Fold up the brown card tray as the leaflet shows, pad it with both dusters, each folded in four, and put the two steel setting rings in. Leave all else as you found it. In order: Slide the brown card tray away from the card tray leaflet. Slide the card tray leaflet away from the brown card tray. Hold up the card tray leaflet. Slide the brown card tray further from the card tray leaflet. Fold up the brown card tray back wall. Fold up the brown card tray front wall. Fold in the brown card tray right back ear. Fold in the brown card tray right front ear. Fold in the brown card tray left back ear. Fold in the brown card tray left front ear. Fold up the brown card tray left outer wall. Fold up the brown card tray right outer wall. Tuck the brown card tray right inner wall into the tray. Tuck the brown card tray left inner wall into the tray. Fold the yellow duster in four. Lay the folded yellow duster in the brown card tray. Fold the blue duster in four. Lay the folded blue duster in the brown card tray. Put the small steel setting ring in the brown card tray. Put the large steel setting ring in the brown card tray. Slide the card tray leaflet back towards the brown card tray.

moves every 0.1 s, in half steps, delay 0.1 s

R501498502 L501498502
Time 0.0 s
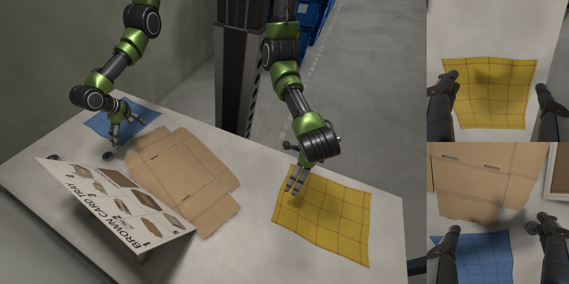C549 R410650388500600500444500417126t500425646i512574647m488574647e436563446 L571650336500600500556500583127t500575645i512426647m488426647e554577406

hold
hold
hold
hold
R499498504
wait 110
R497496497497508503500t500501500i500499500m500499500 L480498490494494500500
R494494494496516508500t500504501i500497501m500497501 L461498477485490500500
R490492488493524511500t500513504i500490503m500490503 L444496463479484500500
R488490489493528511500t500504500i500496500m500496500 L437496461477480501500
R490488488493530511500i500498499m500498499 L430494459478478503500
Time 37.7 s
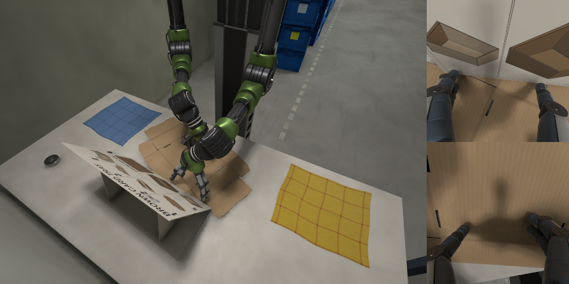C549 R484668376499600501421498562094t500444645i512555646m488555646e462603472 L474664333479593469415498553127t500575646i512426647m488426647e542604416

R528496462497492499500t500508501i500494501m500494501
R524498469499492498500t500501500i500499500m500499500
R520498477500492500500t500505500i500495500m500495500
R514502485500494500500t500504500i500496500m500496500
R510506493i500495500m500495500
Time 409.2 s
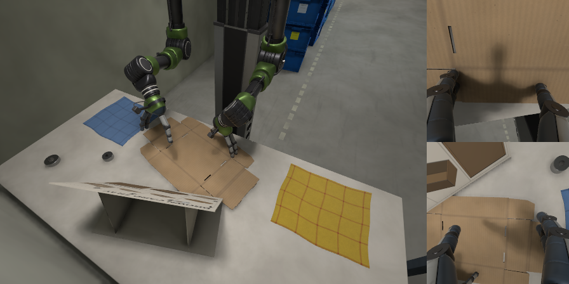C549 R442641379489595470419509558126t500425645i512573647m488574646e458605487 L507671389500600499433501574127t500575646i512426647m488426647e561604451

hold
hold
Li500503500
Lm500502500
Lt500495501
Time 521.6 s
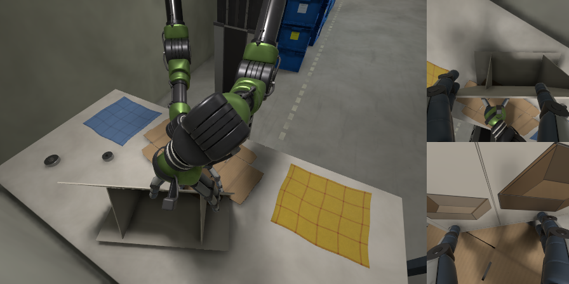C549 R485664331496586450401505516126t500425645i512574647m488574647e464591445 L481607295499600494401499516127t500575646i512426646m488426646e528580372

hold
hold
Lt500499500
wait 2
Ri500488504
Lm500503501
Rt500508504
hold
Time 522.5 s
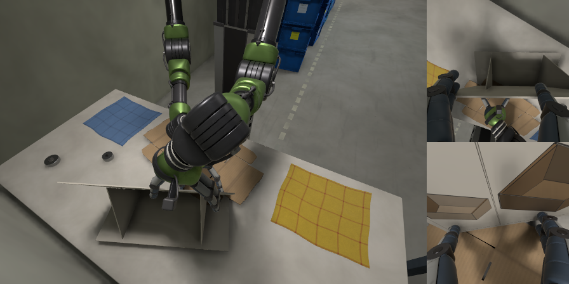C549 R485664331496586450401505516126t500425645i512573647m488574647e464591445 L481607295499600494401500516127t500575645i512426646m488426647e528580372

hold
Rt500508503i500489504
Lm500502501
Lt500500501
Rt500508502
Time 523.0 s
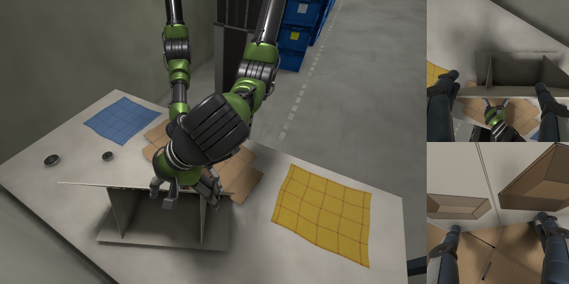C549 R485664331496586450401505516126t500425646i512574647m488574647e464591445 L481607295499600494401500516127t500575645i512426646m488426647e528580372

hold
Lt500499500
hold
Rt500507503
Ri500487504 Lt500499500m500501501
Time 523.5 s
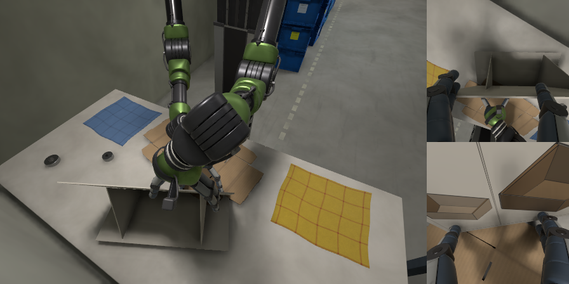C549 R485664331496586450401505516126t500425645i512574647m488574647e464591445 L481607295499600494401500516127t500576645i512426646m488426647e528580372

hold
Lt500499500
hold
hold
hold
Lm500503500
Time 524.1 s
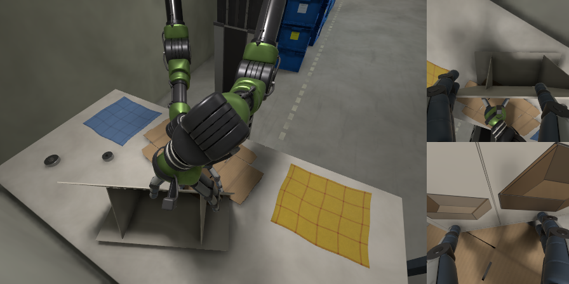C549 R485664331496586450401505516126t500425645i512574646m488574647e464591445 L481607295499600494401500516127t500575645i512426646m488425647e528580372

hold
hold
hold
hold
Lt500500501m500501501
hold
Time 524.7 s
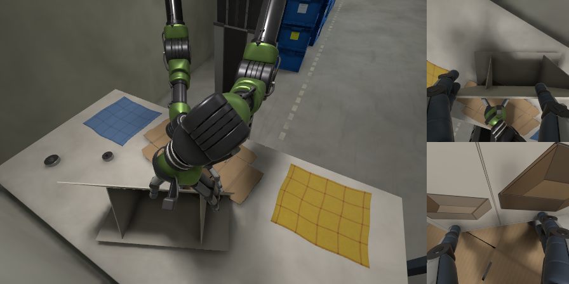C549 R485664331496586450401505516126t500425645i512574647m488574647e464591445 L481607295499600494401499516127t500575645i512426646m488427646e528580372

hold
hold
Lt500499500
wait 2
Lm500501501
Ri500489504
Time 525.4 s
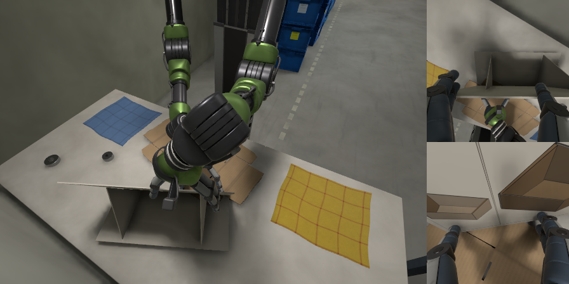C549 R485664331496586450401505516126t500425645i512573647m488574647e464591445 L481607295499600494401499516127t500575646i512426646m488426647e528580372

hold
hold
hold
Lm500503500
hold
Lt500499500
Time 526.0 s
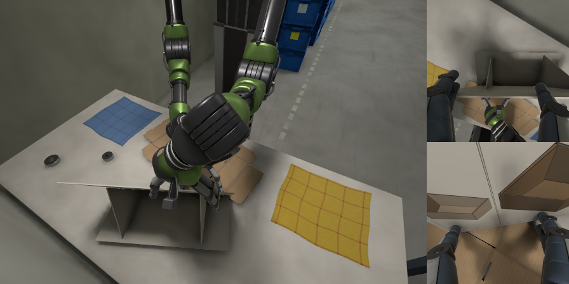C549 R485664331496586450401505516126t500425646i512574647m488574647e464591445 L481607295499600494401500516127t500575645i512426646m488427647e528580372

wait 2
Lm500501501
hold
Rt500507503 Lm500501501
Lm500501501
hold
Ri500488504
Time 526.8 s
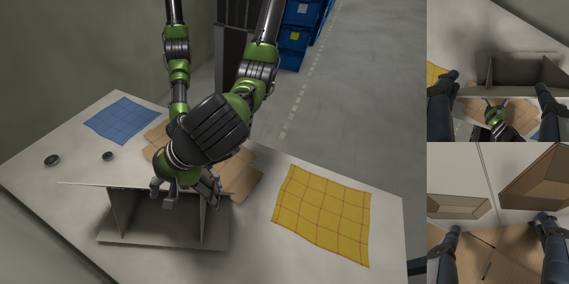C549 R485664331496586450401505516126t500425646i512574647m488574647e464591445 L481607295499600494401500516127t500574645i512426646m488425646e528580372

hold
Lt500500501
Rt500507502 Lm500503501
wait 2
Lt500499500
hold
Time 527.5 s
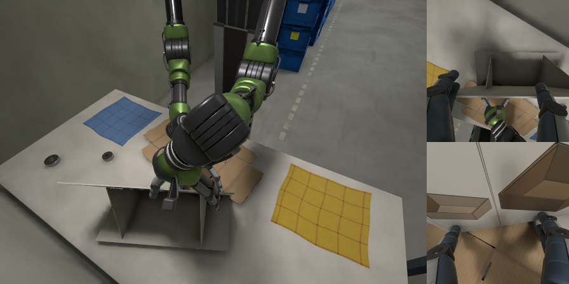C549 R485664331496586450401505516126t500425645i512574647m488574647e464591445 L481607295498600494401499516127t500576646i512426646m488426647e528580372

hold
hold
hold
Rt500506503
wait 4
Ri500489503
hold
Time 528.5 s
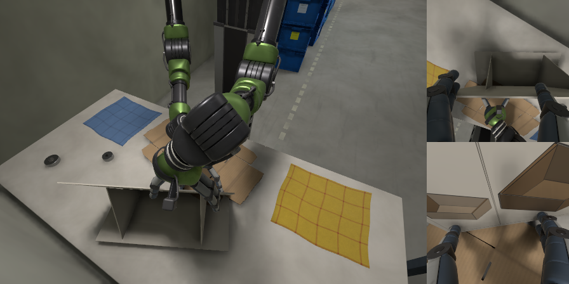C549 R485664331496586450401505516126t500425646i512574647m488574647e464591445 L481607295499600494401499516127t500575646i512426646m488426647e528580372

hold
hold
hold
hold
hold
Ri500489504
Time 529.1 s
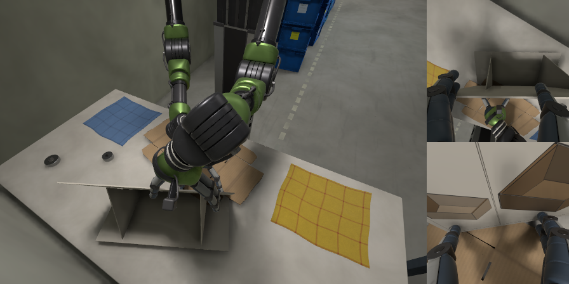C549 R485664331496586450401505515126t500425646i512574646m488574647e464591445 L481607295499600494401500516127t500575646i512426646m488426647e528580372

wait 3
Rt500506502
Ri500489504
hold
Lm500502500
hold
hold
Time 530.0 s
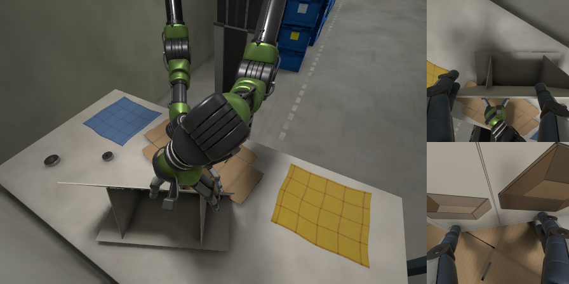C549 R485664331496586450401505516126t500425645i512574647m488574647e464591445 L481607295498600494401499516127t500575645i512426646m488427646e528580372

Rt500505502
Ri500488504
Lm500501501
hold
Lm500501501
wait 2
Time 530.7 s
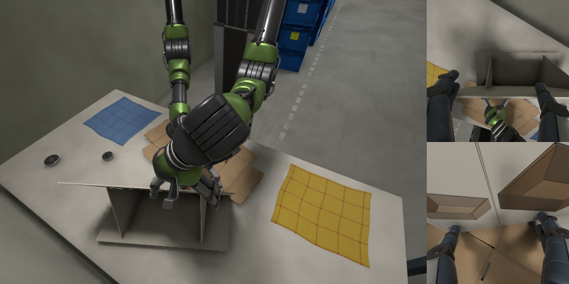C549 R485664331496586450401505516126t500425645i512574647m488574647e464591445 L481607295499600494401499516127t500575646i512426646m488426646e528580372

hold
Rt500506503
hold
hold
Ri500489504
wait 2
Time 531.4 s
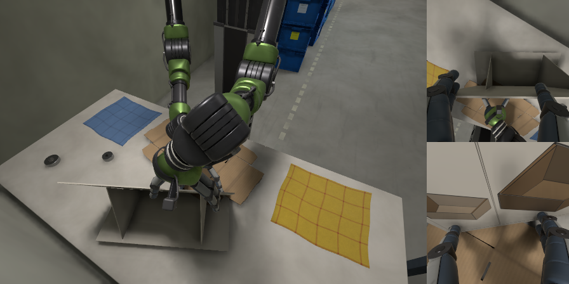C549 R485664331496586450401505516126t500425646i512574647m488574647e464591445 L481607295499600494401499516127t500575646i512426646m488426646e528580372

Rt500506502
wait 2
Rt500507502
hold
Lm500503501
hold
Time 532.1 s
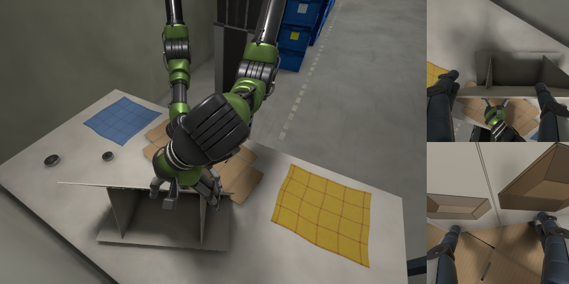C549 R485664331496586450401505516126t500425645i512574647m488574647e464591445 L481607295499600494401500516127t500575645i512426646m488426647e528580372

hold
Ri500488504 Lm500502501
Rt500506503
Lt500499500
hold
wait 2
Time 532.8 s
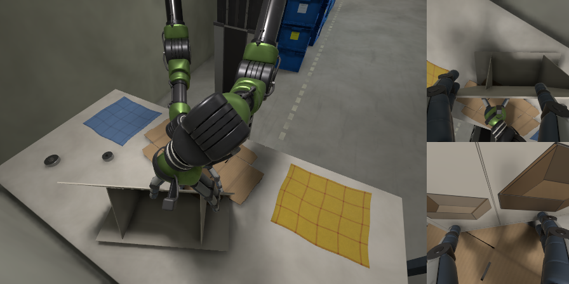C549 R485664331496586450401505516126t500425646i512574647m488574647e464591445 L481607295499600494401500516127t500575645i512426646m488426647e528580372

hold
hold
Ri500487503
hold
hold
Ri500488504 Lt500501500
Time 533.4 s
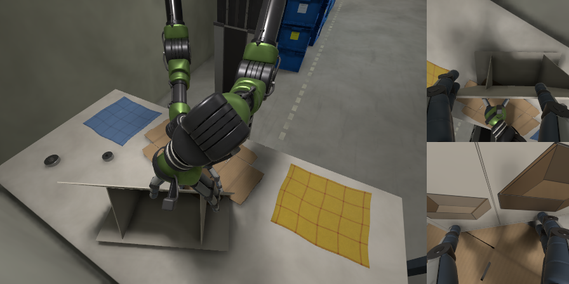C549 R485665331496586450401505516126t500425646i512573646m488574647e464591445 L481607295499600494401500516127t500575645i512426646m488426647e528580372

hold
hold
hold
Ri500489504
hold
hold
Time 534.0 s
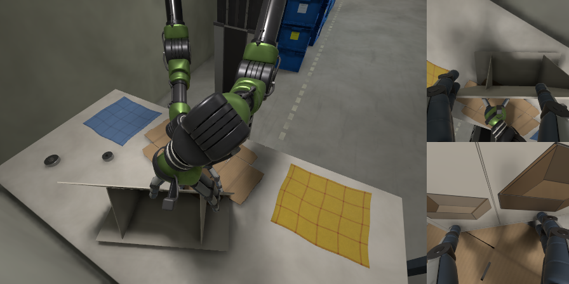C549 R485664331496586450401505516126t500425646i512573646m488574647e464591445 L481607295499600494401500516127t500576645i512426646m488426647e528580372

Ri500489505
Lt500499501
Rt500505502i500489504
hold
hold
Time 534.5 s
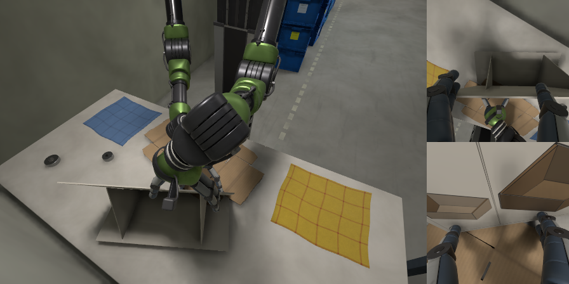C549 R485664331496586450401505516126t500425646i512574647m488574647e464591445 L481607295499600494401499516127t500576646i512426646m488426647e528580372

hold
hold
Ri500489503 Lt500498500
hold
Rt500506502
